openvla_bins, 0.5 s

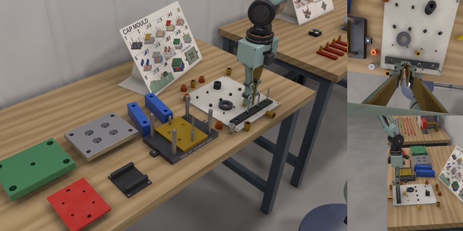R 281 -60 1268, 0 80 60, 75 -39 53, 4. Camera 780, 0 -80 -60

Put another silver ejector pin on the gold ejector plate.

103 109 102 128 128 128 0
